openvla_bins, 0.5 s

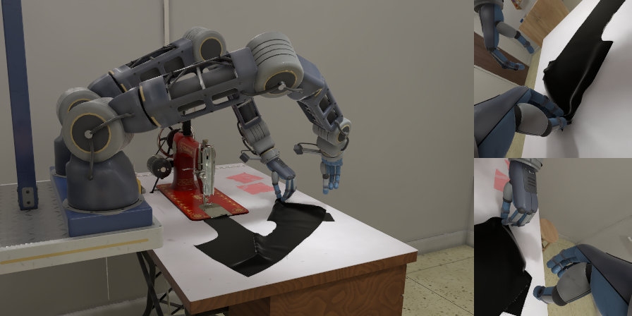R 251 83 1320, -2 97 23, 29 -21 93, 35, tips 13 16 105, 18 63 105, 4 63 105, -10 63 102. L 137 118 1435, -2 97 22, -85 -13 51, 0, tips 14 -33 105, 18 -45 104, 3 -44 104, -10 -44 101. Camera 455, 1 -97 -22

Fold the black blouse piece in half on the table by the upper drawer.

124 142 135 126 167 137 140 128 124 128 128 132 128 128 132 129 128 132 128 127 127 128 128 128 128 0 128 128 128 128 128 128 128 128 128 128 128 128
